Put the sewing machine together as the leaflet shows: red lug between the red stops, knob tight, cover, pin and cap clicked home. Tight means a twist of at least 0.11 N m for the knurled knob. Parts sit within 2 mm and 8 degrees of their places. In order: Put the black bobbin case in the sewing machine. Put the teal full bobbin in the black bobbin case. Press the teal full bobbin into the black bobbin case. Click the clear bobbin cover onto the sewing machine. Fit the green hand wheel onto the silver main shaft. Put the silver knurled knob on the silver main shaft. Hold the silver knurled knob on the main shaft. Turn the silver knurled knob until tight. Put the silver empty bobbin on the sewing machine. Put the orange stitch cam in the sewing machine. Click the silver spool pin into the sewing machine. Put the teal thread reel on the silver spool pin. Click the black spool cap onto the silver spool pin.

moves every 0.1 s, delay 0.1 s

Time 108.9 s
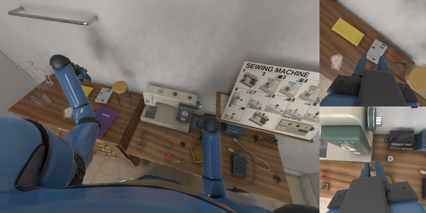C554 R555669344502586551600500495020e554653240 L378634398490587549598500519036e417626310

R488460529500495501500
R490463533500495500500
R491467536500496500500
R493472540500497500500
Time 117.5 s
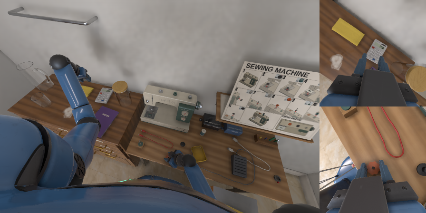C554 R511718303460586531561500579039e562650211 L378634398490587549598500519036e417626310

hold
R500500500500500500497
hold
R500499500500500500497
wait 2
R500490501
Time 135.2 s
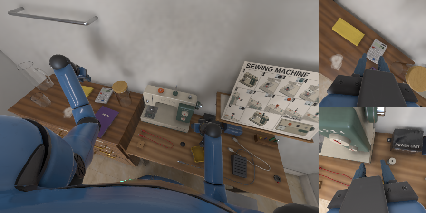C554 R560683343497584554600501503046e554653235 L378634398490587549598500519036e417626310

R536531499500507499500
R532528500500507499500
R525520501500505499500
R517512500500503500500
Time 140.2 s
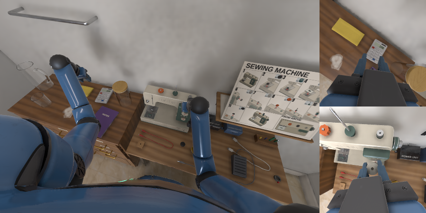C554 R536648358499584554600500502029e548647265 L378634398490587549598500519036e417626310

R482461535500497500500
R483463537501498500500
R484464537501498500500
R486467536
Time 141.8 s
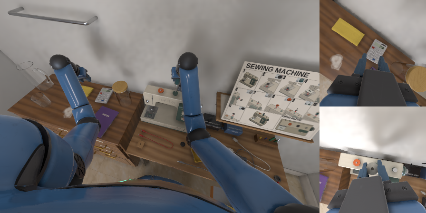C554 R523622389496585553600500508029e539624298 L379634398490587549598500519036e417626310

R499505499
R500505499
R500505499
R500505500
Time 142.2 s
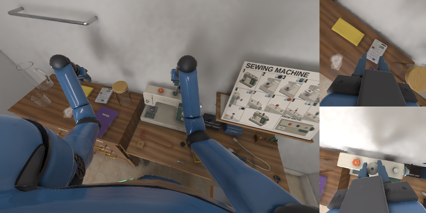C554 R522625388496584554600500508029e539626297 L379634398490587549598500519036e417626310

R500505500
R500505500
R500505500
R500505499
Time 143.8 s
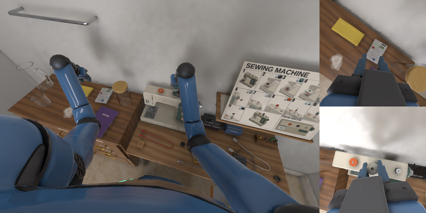C554 R522632388496584554600500508029e540629293 L379634398490587549598500519036e417626310

R500516500
R500512499
R500509499
R500507499
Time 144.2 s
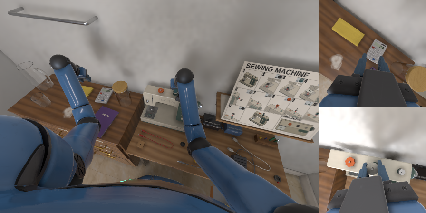C554 R522640389496584554600500508029e541632290 L379634398490587549598500519036e417626310

R500507499
hold
R500501499
hold
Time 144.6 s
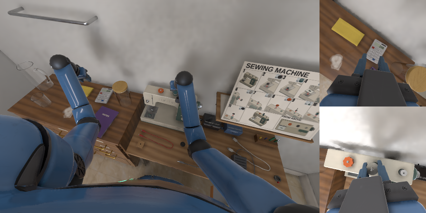C554 R522643389496584554600500508029e541633289 L379634398490587549598500519036e417626310

hold
R500500499500500499519
hold
hold
hold
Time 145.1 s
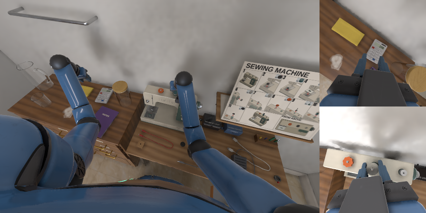C554 R522643388497584554600499508033e541633289 L379634398490587549598500519036e417626310

hold
hold
R500497495
R501494487
R501492478
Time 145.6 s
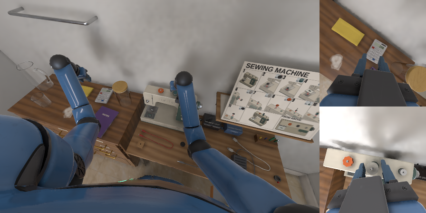C554 R522643388497584554600499508048e541633288 L379634398490587549598500519036e417626310

R502491470
R503499465500499500500
R505515461499498500500
R507529460499497500483
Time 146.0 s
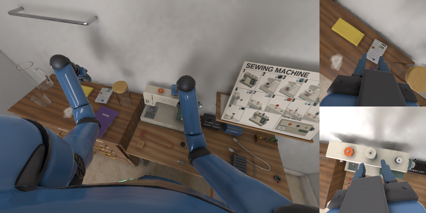C554 R523640376496584555600499508048e542638281 L379634398490587549598500519036e417626310

R509536462499496500500
R510540464499496500500
R510542466499496501500
R510543467499496501500
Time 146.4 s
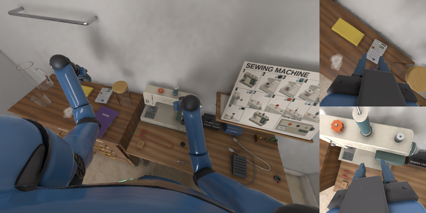C554 R527655359493585553599499514039e547648262 L378634398490587549598500519036e417626310

R510543468499496500500
R510543468499496500500
R511543469499496500500
R511544469499497500500
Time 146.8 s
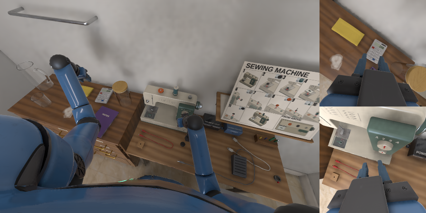C554 R532674345489585551598500520031e553653242 L378634398490587549598500519036e417626310

R511544469499498500500
R510542470500498500500
R510540471
R509533476500499500500
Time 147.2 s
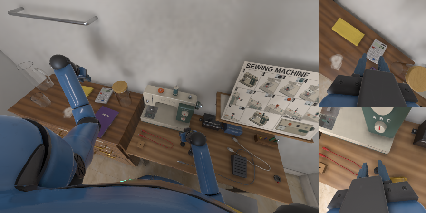C554 R537693332487586550597501524031e556653224 L378634398490587549598500519036e417626310

R506523483
R503513491
R501506496
hold
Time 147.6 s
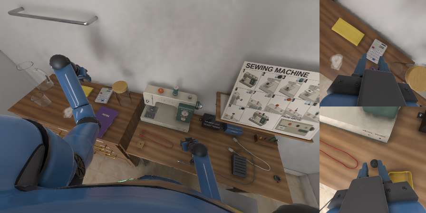C554 R539704324487586550597501525031e556651215 L378634398490586549598500519036e417626311

hold
R500507502
R499515505500499499500
R499521506
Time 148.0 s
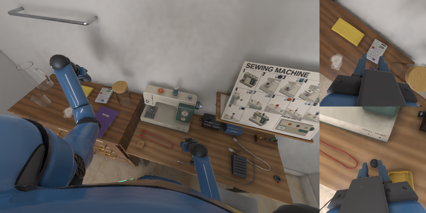C554 R539706324487586550597501525031e556651215 L379634398490587549598500519036e417626310

R499523507499500500500
R499520505
R499514504
R499507501
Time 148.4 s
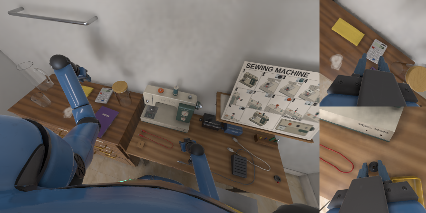C554 R539715327487586549597500525031e556652219 L379634398490587549598500519036e417626310

hold
hold
hold
R501500500500500500469
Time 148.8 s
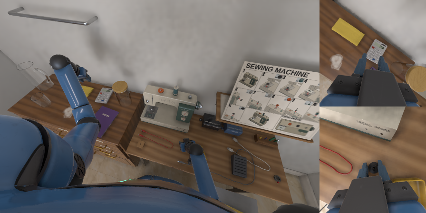C554 R539717327487586549597500525031e556652220 L379634398490587549598500519036e417626311

hold
R500500500
hold
hold
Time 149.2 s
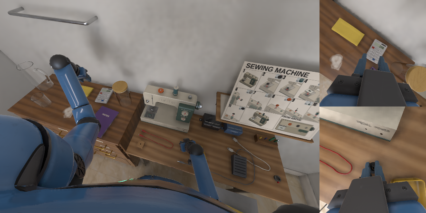C554 R539717327487586549597500525015e556652220 L379634398490587549598500519036e417626310

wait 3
R500490501
R499479503
R496468508
R493461516
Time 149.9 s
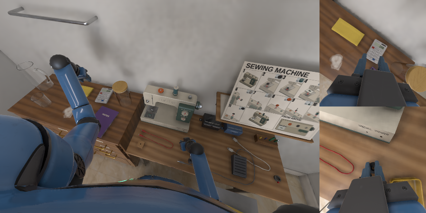C554 R539713328487586549597500525015e556652220 L378634398490587549598500519036e417626310

R491458522
R490456524
R490456525
R490456525
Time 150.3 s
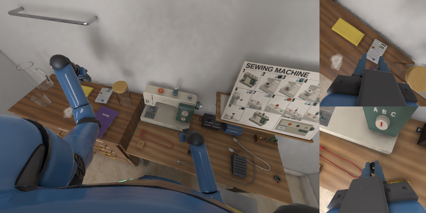C554 R535695336487586549597500525015e555653229 L379634398490587549598500519036e417626310

R489456525
R489456525
R490456525
R490456525
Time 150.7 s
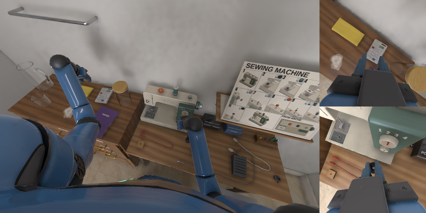C554 R530675347487586549597500525015e552652245 L379634398490586549598500519036e417626311

R490456525
R490456525
R490456525
R489455525
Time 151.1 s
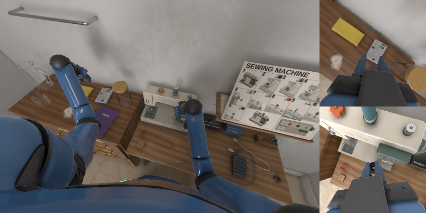C554 R526656358487586549597500525015e548648263 L379634398490587549598500519036e417626310

R490456525
R491456526
R493459529
R497463532
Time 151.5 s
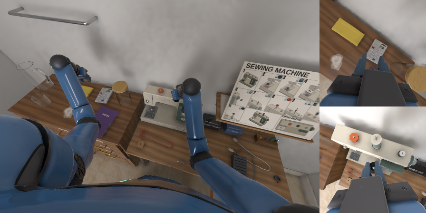C554 R521639368487586549597500525015e543638282 L379634398490587549598500519036e417626310

R503471536
R507481536
R507495527
R504505516
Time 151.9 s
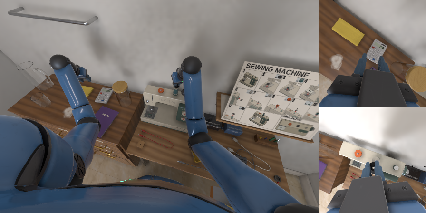C554 R521624384487587548597500525015e541626297 L379634398490587549598500519036e417626310

R502506507
hold
hold
hold
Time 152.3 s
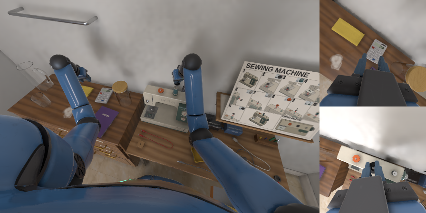C554 R522626389487586549597500525015e542624298 L378634398490587549598500519036e417626310

R500500500
R500502500
R499504499
R499505498501501499500
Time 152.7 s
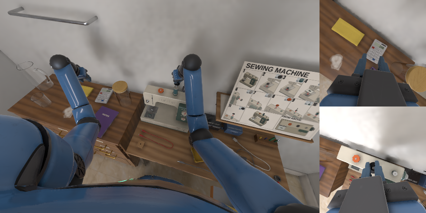C554 R522626389487586549597500525015e542625298 L379634398490587549598500519036e417626310

R499504498
R499505498500500499500
R500506499
R500506500
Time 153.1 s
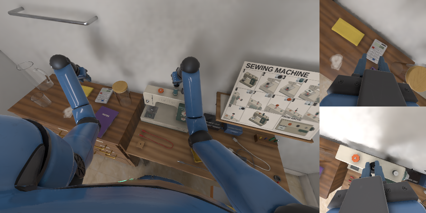C554 R522629388489586550597499525015e541626297 L379634398490587549598500519036e417626311

R501505500
R500505500
R500505500
R500505499
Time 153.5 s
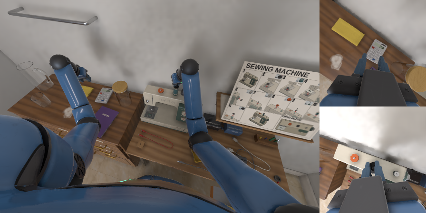C554 R522631388489586549597499525015e541627296 L378634398490587549598500519036e417626310

R500505499
hold
hold
hold
